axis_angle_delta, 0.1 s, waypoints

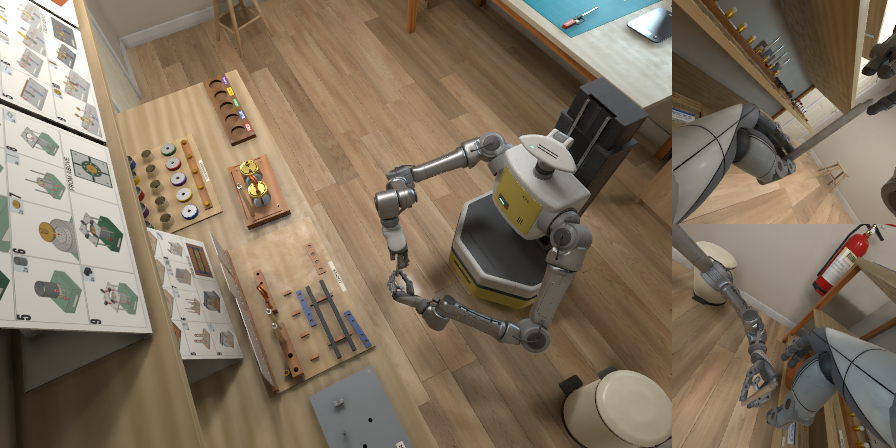R 641 -4 614, 0 0 -100, 17 99 0, 76, tips 11 6 134, 25 100 135, 7 95 135, -11 44 71. L 641 5 448, -26 -97 -2, -97 26 -2, 8, tips 16 -38 134, 26 -63 136, 7 -62 135, -11 -47 60. Base. Camera 1047 618 2061, -15 -50 -85, -91 41 -8

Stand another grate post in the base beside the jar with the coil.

right position: 0.0 0.0 -0.1; rotation: 0.67 -0.65 0.35 0.5; gripper: 4.5; thumb: 0.3 1.7 0.0; index: 0.0 -1.5 0.0; middle: 0.0 -1.7 0.0; ring: 0.0 0.0 0.0
left position: 0.0 0.0 0.0; gripper: 0.0; thumb: 0.2 -1.2 -0.4; index: -0.1 0.6 -0.2; middle: -0.1 0.4 -0.2; ring: 0.0 0.0 0.0
base: -0.1 0.0 0.0
